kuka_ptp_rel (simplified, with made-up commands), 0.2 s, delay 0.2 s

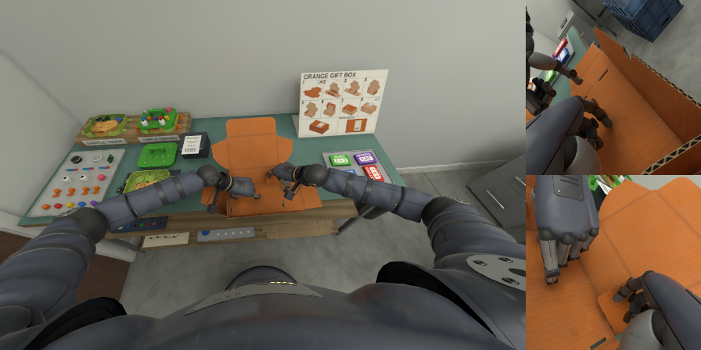R joints 37 46 -69 106 32 -39 27, 493 -108 45, 11 9 -99, 76 63 14, 49, tips 15 3 124, 16 90 125, 6 44 75, -10 40 66, -22 39 60. L joints 47 33 -79 93 74 -45 -50, 456 28 12, 18 -2 -98, 11 99 0, 44, tips 15 -7 119, 15 -87 120, 6 -44 74, -10 -40 66, -22 -39 59. Torso joints 770. Base. Head -6 56. Camera 119 -7 670, 56 -6 -83, -10 -99 0

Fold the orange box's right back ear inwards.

R: PTP_REL {A1 -0.36, A2 0.83, A3 0.17, A4 0.94, A5 0.41, A6 0.27, A7 0.24}
R: GRIP(48.9)
L: PTP_REL {A1 0.00, A2 -0.01, A3 -0.01, A4 0.03, A5 -0.07, A6 -0.01, A7 0.07}
L: GRIP(47.7)
L: SET_thumb({thumb_x -1.5, thumb_y -1.0, thumb_z -0.2})
